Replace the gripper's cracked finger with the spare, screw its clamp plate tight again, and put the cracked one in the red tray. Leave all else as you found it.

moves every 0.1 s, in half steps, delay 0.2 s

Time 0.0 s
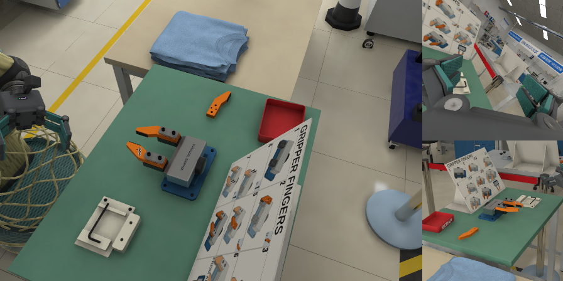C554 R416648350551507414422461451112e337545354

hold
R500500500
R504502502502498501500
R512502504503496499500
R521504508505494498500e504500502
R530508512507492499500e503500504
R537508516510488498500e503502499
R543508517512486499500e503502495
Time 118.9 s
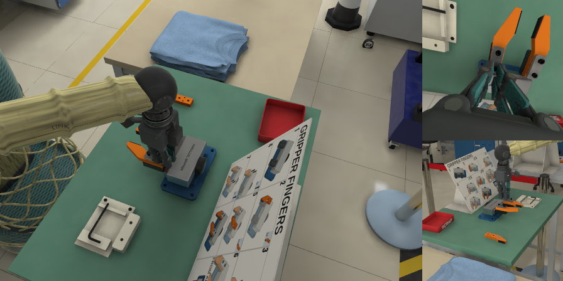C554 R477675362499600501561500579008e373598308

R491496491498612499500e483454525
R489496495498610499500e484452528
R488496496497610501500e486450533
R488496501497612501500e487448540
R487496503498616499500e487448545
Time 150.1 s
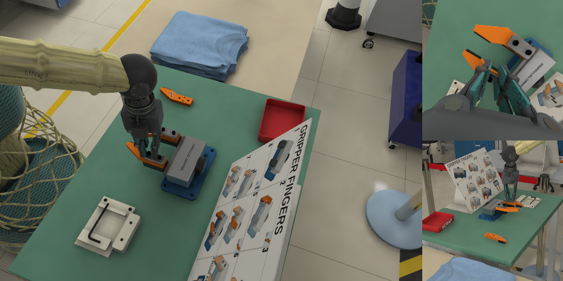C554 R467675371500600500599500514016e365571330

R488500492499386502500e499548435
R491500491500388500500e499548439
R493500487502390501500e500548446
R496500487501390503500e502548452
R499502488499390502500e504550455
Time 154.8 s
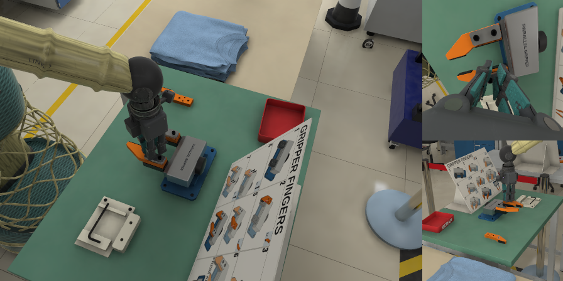C554 R471675369500600500560500420017e367562350

R491500504500408500500e496522440
R488500505500386500500e496532422
R487500504500380500500e496538418
R486502502499382502500e497540420
R483502498499380502500e499546421
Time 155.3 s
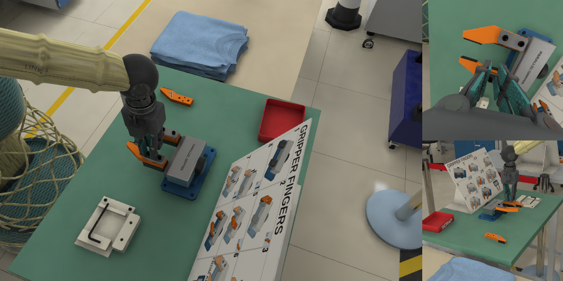C554 R468674371500600500599500489016e365568335

R485500495502380501500e497546425
R487500491502384501500e496548431
R490500488502388501500e500550437
R495500488499390502500e501550445
R497500487500390500500e502548452
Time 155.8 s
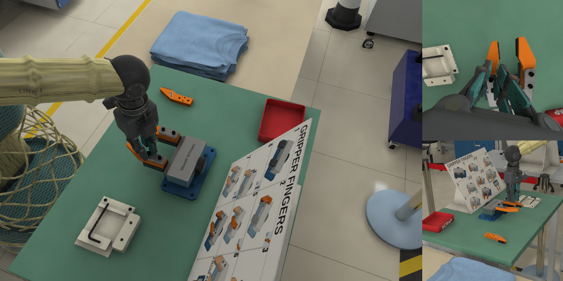C554 R465674369500600500555500583016e364580316

R497500487502392501500e503548454
R500500487501394503500e504546460
R504500488499394502500e508546466
R507502490500394500500e508544470
R509502491500394500500e508542475
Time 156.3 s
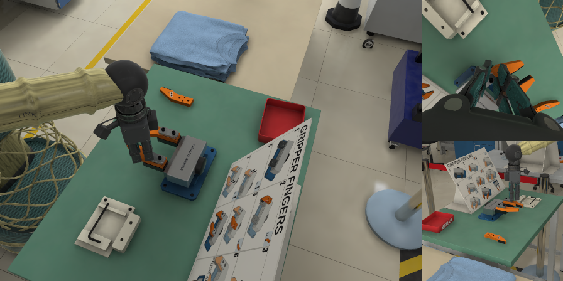C554 R465674365500600500459500591016e365593304

R509500491500396500500e511540479
R512500495500396500500e512540481
R513500497502396501500e513538487
R512500499500404500500e513532491
R509500500500430500500e510524494
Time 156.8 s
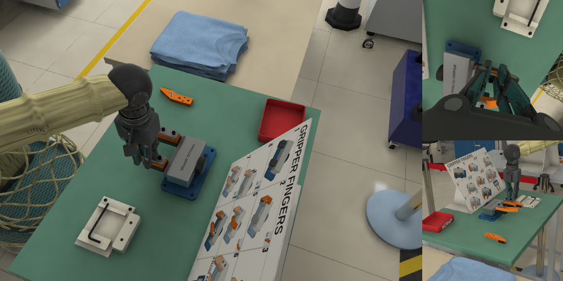C554 R467675363500600500401500516016e368604299

R504500500500460500484
R500500500500498500500
R496500500500534500500
R492500503500570500500e492476507
R489500504498596499500e488470510
